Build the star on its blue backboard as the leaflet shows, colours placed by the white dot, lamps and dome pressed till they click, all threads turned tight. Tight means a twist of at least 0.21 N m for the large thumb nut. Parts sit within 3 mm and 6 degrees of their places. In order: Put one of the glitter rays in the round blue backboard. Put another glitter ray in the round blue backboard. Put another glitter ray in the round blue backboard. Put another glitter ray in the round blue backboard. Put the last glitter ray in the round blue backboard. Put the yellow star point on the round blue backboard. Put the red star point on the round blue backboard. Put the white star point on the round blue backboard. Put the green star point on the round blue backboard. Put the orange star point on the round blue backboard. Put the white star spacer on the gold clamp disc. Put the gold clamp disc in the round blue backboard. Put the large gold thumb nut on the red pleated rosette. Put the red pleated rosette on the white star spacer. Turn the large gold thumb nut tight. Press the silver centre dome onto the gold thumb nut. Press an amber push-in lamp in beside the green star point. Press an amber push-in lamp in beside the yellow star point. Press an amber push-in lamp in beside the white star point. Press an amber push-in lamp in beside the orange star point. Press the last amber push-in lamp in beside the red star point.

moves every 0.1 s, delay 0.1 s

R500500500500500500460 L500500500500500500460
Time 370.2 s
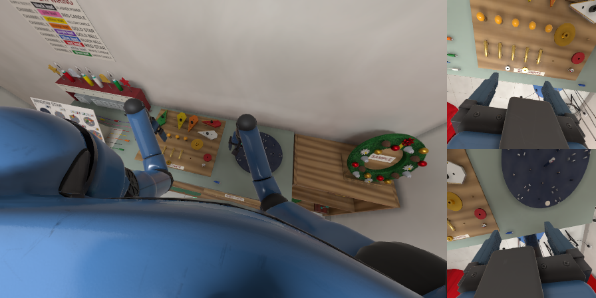C563 R520682339500600500596500473094e542644266 L407681360500600500596500473094e437646289

R501502500500500500460 L504501500500500500460
R503506500500500500460 L509502499500500500460
R506515500 L519506498
R509524500500500500460 L531510497
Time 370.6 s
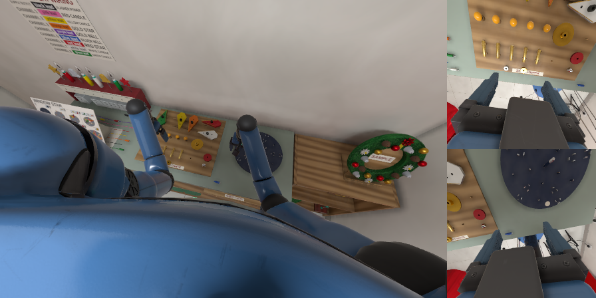C563 R521684339500600500596500473081e543644265 L410682359500600500596500473087e438646288

R513532500500500500460 L541514495500500500460
R516538500500500500472 L547515495500500500466
R515537500 L549516495
R513533501 L548516495
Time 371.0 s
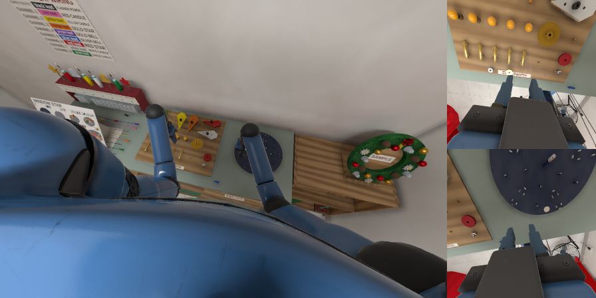C563 R527701339500600499596500473032e545646262 L431690357499600500596500473032e445649281

R510525501501500500500 L547517495
R506515500 L548517495
R503507500 L546516495
L542514496
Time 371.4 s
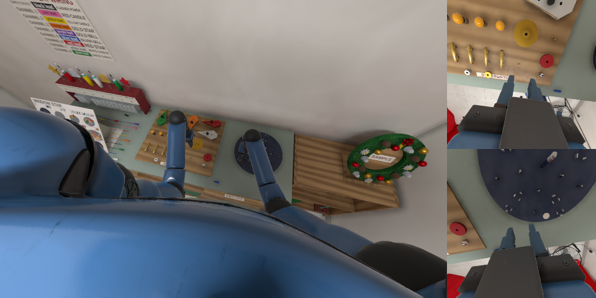C563 R530708340500600500596500473032e546646262 L450696355499600500596501473032e449650277

R500500500 L532510497
L521507498
L511504498
hold
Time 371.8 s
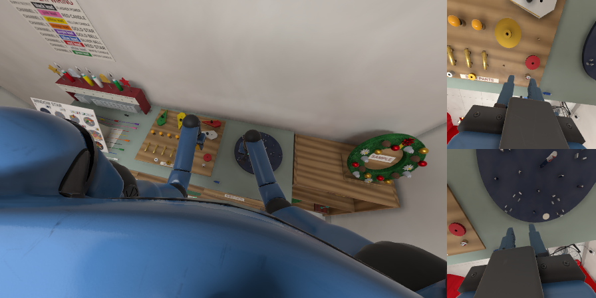C563 R530709340500600500596500473032e546646262 L462700354500600500596500473032e451650275

hold
hold
hold
hold
B500504500
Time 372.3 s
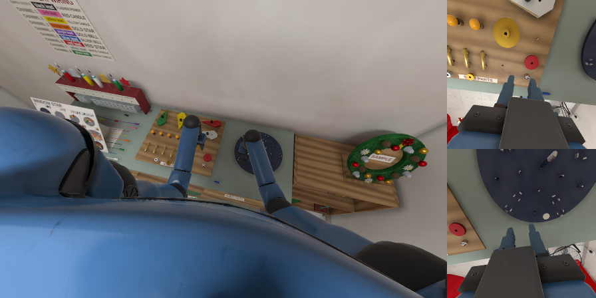C563 R530709340500600500596500473032e546646262 L463701354500600500596500473032e451650275

B499510500
R499500500 B499517501
B499523501
L497500501 B498529501
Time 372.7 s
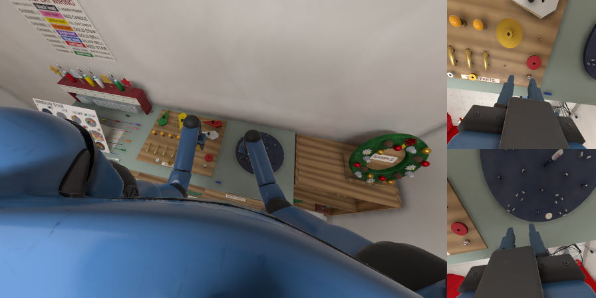C563 R529709340500600500596500473032e543646262 L462700354500600500596500473032e448650276

B497534502
B497539502
B497543502
B497547502
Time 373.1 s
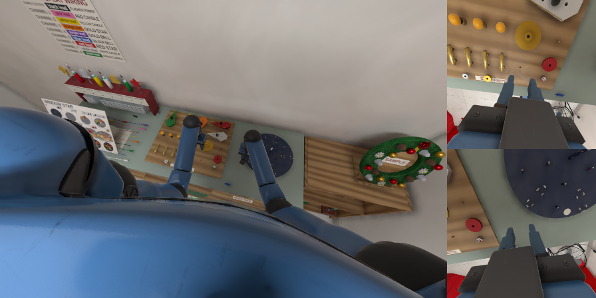C563 R530709340500600500596500473032e546646262 L463700354500600500596500473032e451650275

B497550502
B497553502
B496554503
B496555503
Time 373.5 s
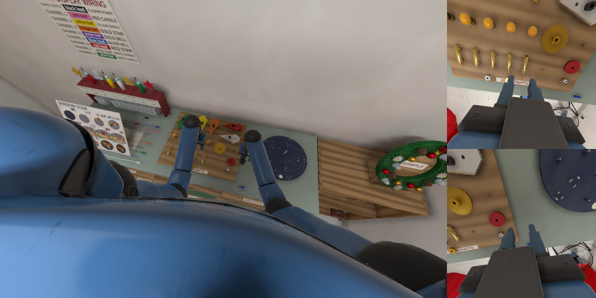C563 R530709340500600500596500473032e546646262 L463700354500600500596500473032e451650275

B496554503
B496553502
B496552502
B497550502
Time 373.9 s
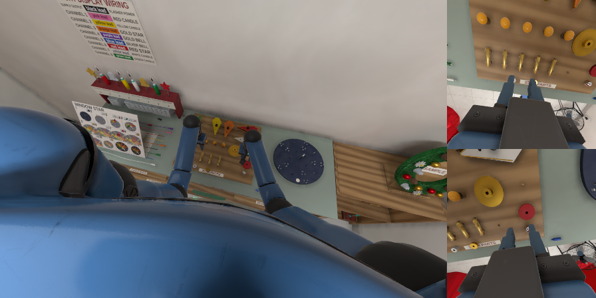C563 R530709340500600500596500473032e547646261 L463701354500600500596500473032e452650275

B497546502
B497542502
B498538502
B498533502
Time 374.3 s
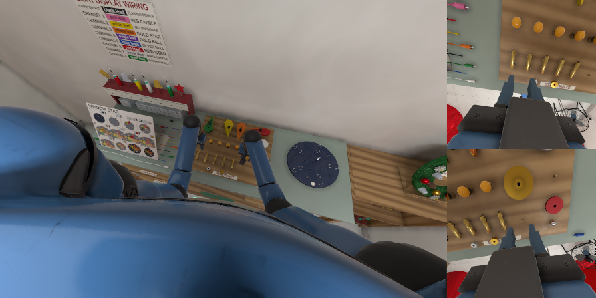C563 R530709340500600500596500473032e547646261 L463701354500600500596500473032e452650275

B498527501
B499521501
B499515501
B499509500
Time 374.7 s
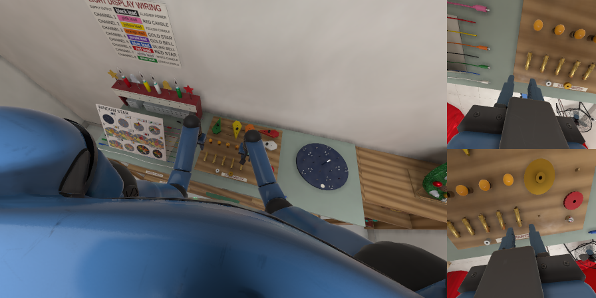C563 R531709340500600500596500473032e547646262 L463701354500600500596500473032e452650275

hold
hold
hold
hold
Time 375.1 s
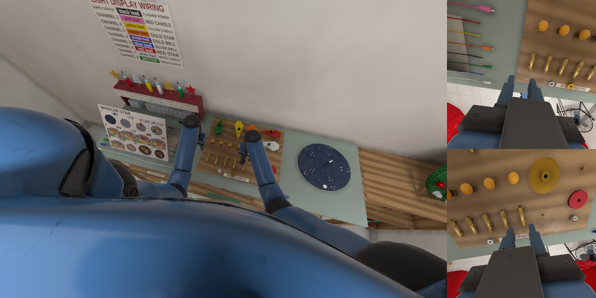C563 R530709340500600500596500473032e547646262 L463701354500600500596500473032e451650275

hold
hold
R500493500 L505500499
R502487499 L514501498
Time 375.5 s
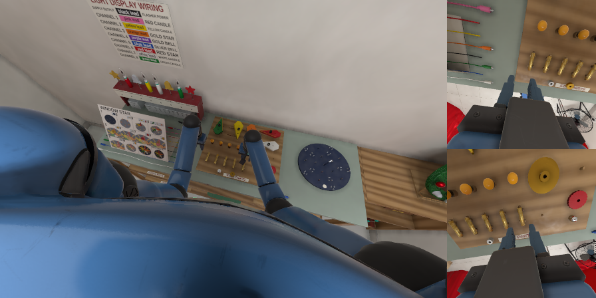C563 R530708340500600500596500473032e547646261 L463701354500600500596500473032e451650275

R503485499 L527502497
R503487499 L538502496
R502492499 L542502496
L540503496
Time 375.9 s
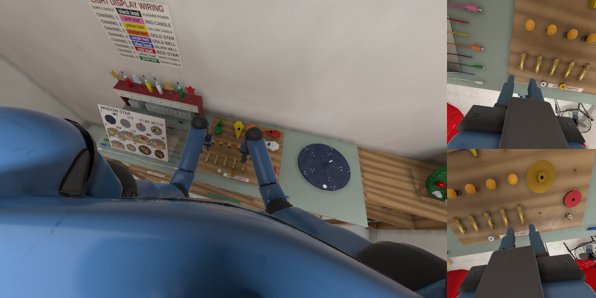C563 R531703340500600500596500473032e547646261 L476702353500600500596500473032e454650277

L529502497
L517501498
R499499500 L508500499
hold
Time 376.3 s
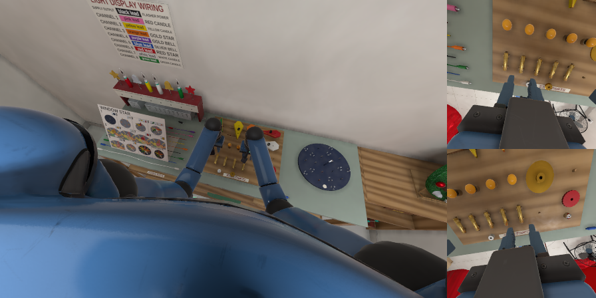C563 R531702339500600500596500473032e547646261 L487702351500600500596500473032e456649278

hold
hold
R500502500 L500502500
R500508500e500508500 L500509500e500509500
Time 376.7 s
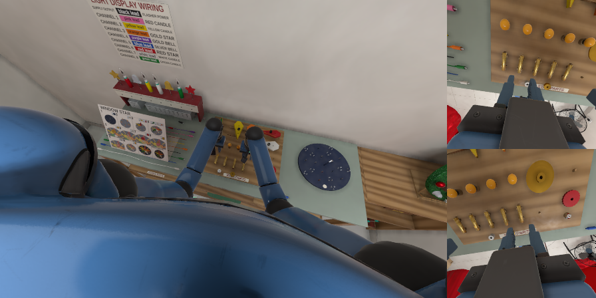C563 R531702339500600500596500473032e547646261 L488702351500600500596500473032e456649278

R500516500e500517500 L500517500e500518500
R500523500e500522500 L500522500e500522499
R500526500e500521500 L500525500e500521499
R500524500e500520500 L500524500e500520499
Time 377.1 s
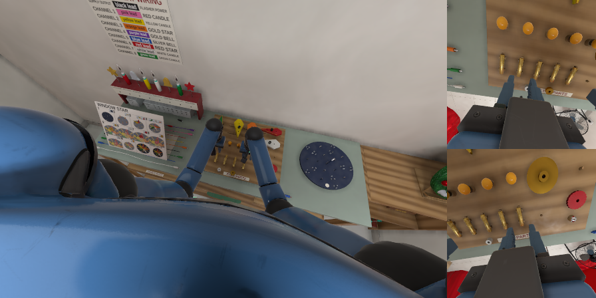C563 R531703339500600500596500473032e547645261 L488703351500600500596500473032e456648278

R500519500e500520500 L500520500e500520500
R500516500e500520500 L500516500e500520500
R500511500e500518500 L500511500e500518500
hold
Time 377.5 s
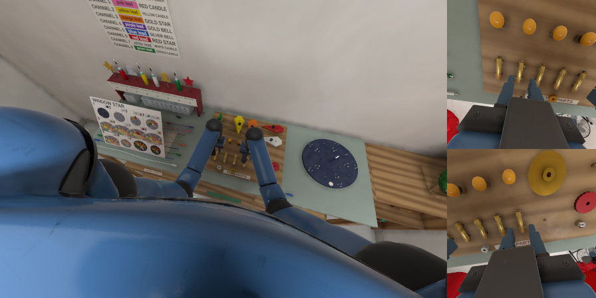C563 R531703339500600500596500473032e547646261 L488703351500600500596500473032e456649278

hold
hold
hold
hold
R500504499 L499503499
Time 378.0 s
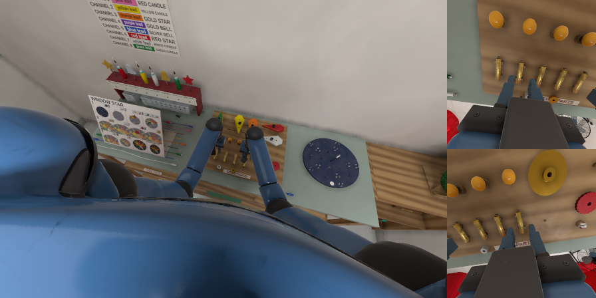C563 R531702340500600500596500473032e547646261 L488702351500600500596500473032e456649278

R500508499 L499507499
R499513499 L499513498
R498517499 L498517497
R499515498 L498514497
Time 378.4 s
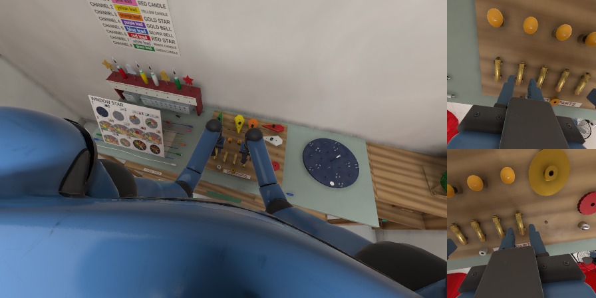C563 R531706339500600500596500473032e547646261 L487706351500600500596500473032e456649278

R499509499 L499509498
R500504500 L500505499
R500501500
hold
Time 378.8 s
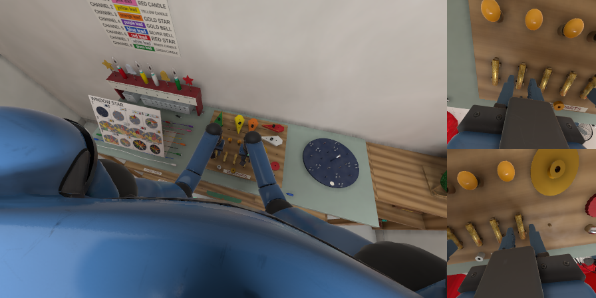C563 R530710339500600500596500473032e547646261 L487710350500600500596500473032e456650277

hold
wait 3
R499503500500499500500 L499503500
R498507499 L499507501
R498511499 L499511501501499500500
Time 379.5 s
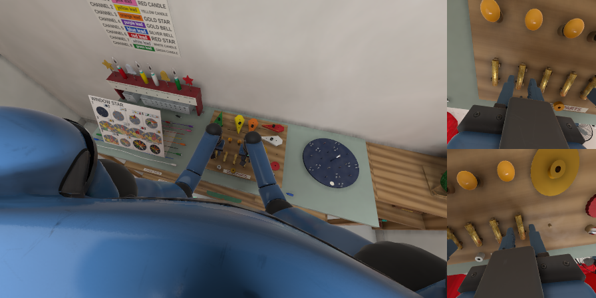C563 R530711339500600500597500474032e546646261 L487711350500600500596500473032e456650277

R498514500 L499513500
R499512500 L499512499
R500508500 L499508500
R500504500 L500504500
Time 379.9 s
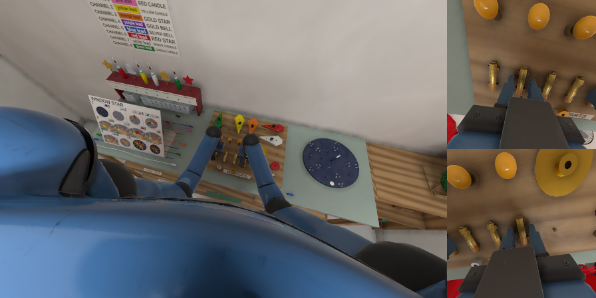C563 R530716339500600500597500474032e546646261 L486716350500600501596500474032e456650277

hold
R500500499500499500500
R500500499500499500468 L500500500500500500469
hold
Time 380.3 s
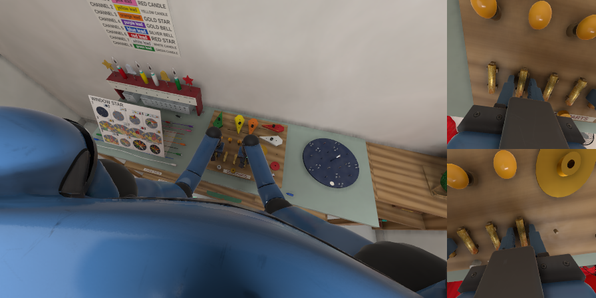C563 R530717339500600500597500475032e546646262 L486717351500600501596500474032e456650277

hold
hold
hold
hold
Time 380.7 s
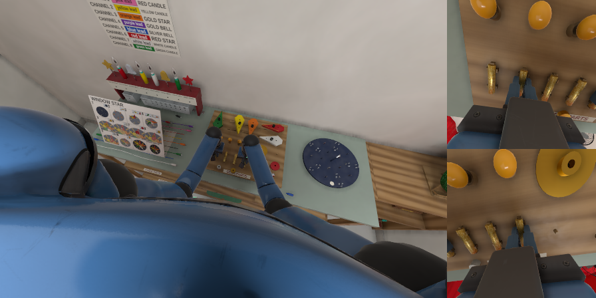C563 R530717339500600500597500475012e546646261 L486717351500600501596500474013e456650277

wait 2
R500494500 L500495500
R500487500 L500488500
R500478500 L500480500
R501472500500501500500 L500474500
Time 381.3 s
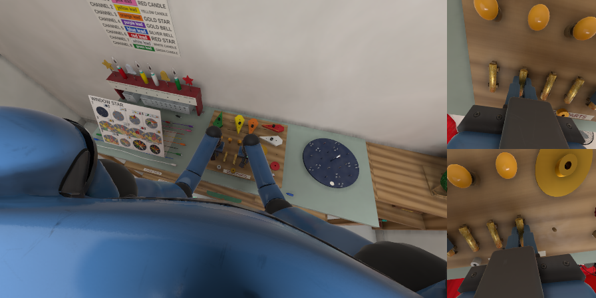C563 R530715339500600500597500475012e546646261 L486715351500600501596500474012e456650276

R507472499500502500500 L503472501500499500500
R514476498500505500500 L508472504499496500500
R527480496500509500500 L518472509499491500500
R539483495499513500500 L526472513500488500500
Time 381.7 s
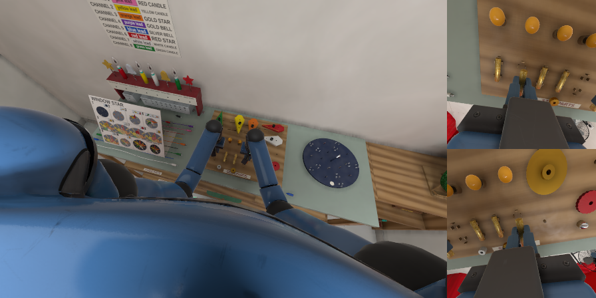C563 R533703338500600501596500471012e548647260 L488703352500600501597500476012e457649278

R546486494499515500500 L527476514500487500500
R548488494500516500500 L524481512499488500500
R548489493500516500500 L517487508499492500500
R547489493500516499500 L510492505500494500500
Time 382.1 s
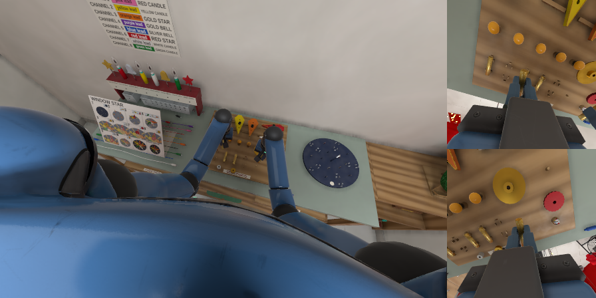C563 R554696335499600500585501448012e554648256 L500692357500600500600500496012e463646288

R543489494500514499500 L504497503500487499500
R536491495500512499500 L501499500500477500500
R526493497500509500500 L500500500500465500500
R516496498499507500500 L500500500501455500500
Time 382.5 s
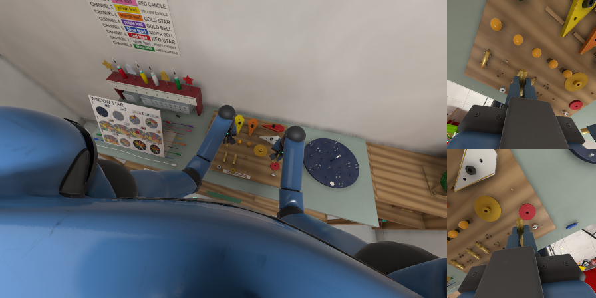C563 R571692333499600501574501433012e557648255 L502691358500600499599500517012e464645289

R507498499499513499500 L499500500500450500500
R501499500500522499500 L500500500500449500500
R499500500500534500500 L500499500500450500500
R499500500500544500500 L500499500500450500500
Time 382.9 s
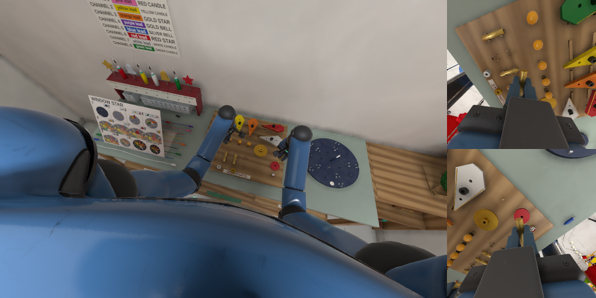C563 R575691332500600500552500415012e558648256 L502691358500600500554500584012e464645289

R500500500500548500500 L500500500500449500500
R500500500500549500500 L500500500500451500500
R500500500500549500500 L500500499500461500500
R500499500500549500500 L500500499500472500500
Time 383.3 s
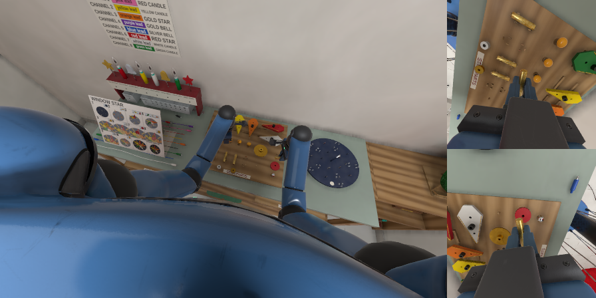C563 R575691332500600500491500400012e558648256 L502691359500600500491501600012e464645289

R500499500500550500500 L500499500500485500500
R500499500500550500500
R500500499500549500500 L500500500500499500500
R500500499500548500500
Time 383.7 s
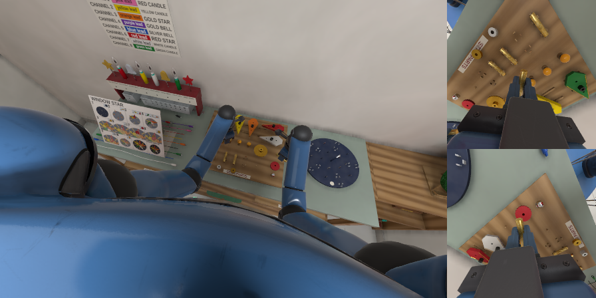C563 R575691333500600500419500442012e558648256 L502691358500600500465501594012e464645289

R500500500500539500500
R500500500500528500500
R500500500500515500500
hold
